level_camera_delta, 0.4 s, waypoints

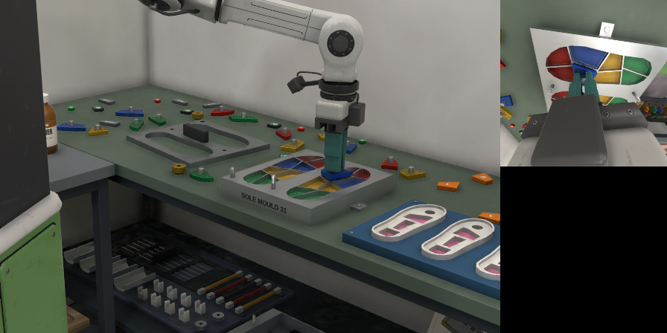R 159 473 1374, 0 100 0, -43 0 -90, 10. Base. Camera 531, 0 33 94, 100 -1 0

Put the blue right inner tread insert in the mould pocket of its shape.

R500509500500499500490 B500500500
